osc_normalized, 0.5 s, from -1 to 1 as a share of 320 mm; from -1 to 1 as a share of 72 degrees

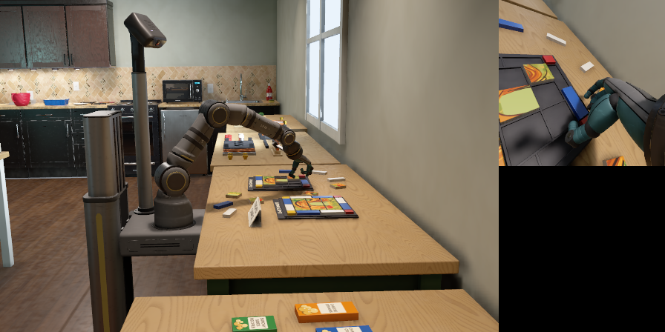R 535 296 44, -10 20 -98, 91 42 -1, 33, tips 13 8 92, 13 71 93, 5 36 62. Base. Camera 256 -1680 476, 4 98 -19, 100 -4 -1

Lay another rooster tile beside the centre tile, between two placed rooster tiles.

[0.040, -0.312, -0.034, 0.076, 0.060, 0.347, 0.17, 0.000, 0.000, 0.000, 0.000, 0.000, 0.000, 0.000, 0.000, 0.000, 0.000, 0.000, 0.000]
